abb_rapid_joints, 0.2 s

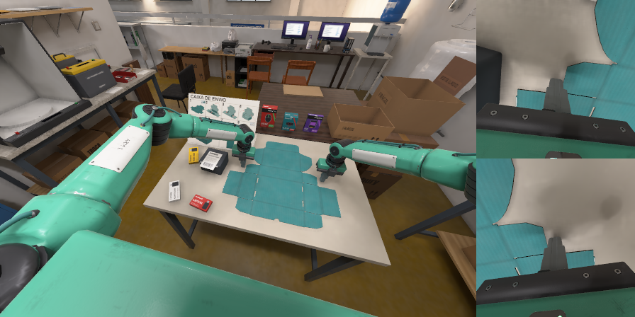R joints 88 32 -122 69 102 -59 35, 694 -281 26, -1 0 -100, 0 -100 0, 0. L joints 85 19 -115 68 96 -63 49, 690 126 30, -1 0 -100, 1 -100 0, 0. Torso joints 748. Base. Camera 135 18 679, 67 16 -73, 24 -97 0
T_ROB_R: MoveAbsJ [88.3,31.9,-122.1,69.5,101.6,-58.8,34.7], vmax, fine, tool0;
T_ROB_R: g_MoveTo 0.0;
T_ROB_L: MoveAbsJ [85.1,18.7,-115.5,67.8,96.2,-63.4,49.0], vmax, fine, tool0;
T_ROB_L: g_MoveTo 0.0;
Set_torso [747.8];
Set_base [0.0,0.0,0.0];

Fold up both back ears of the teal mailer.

T_ROB_R: MoveAbsJ [87.3,31.6,-121.9,68.7,101.3,-58.2,34.5], vmax, fine, tool0;
T_ROB_R: g_MoveTo 0.1;
T_ROB_L: MoveAbsJ [84.1,18.4,-115.5,67.0,95.7,-62.8,48.8], vmax, fine, tool0;
